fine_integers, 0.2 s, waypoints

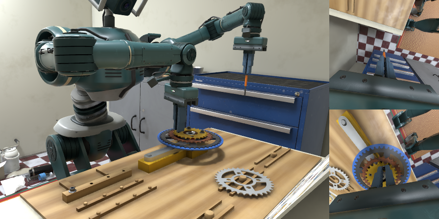R 391 -29 85, 0 0 -100, -95 33 0, 9. L 408 346 233, 0 0 -100, -100 -3 0, 4. Base. Camera 875 -647 321, -64 73 -23, 75 67 4
39109,-2905,8538,-18237,25563,40,913,40783,34590,23278,22473,-21903,-9,406,0,0,0

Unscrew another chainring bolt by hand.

39119,-2908,8532,-17556,26022,-97,1413,40803,34605,23280,22474,-21904,-8,30,-10,-10,1
